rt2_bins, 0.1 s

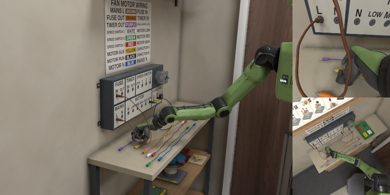R 610 -468 23, 47 14 -87, 35 -94 3, 11, tips 17 28 107, 17 66 108, 7 43 74, -10 40 66. Base. Camera 1206 844 647, -42 -87 -25, -90 43 2

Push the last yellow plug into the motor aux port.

0 128 128 128 128 128 128 224 128 128 128 128 128 128 128 128 128 128 128 128 128 128 128
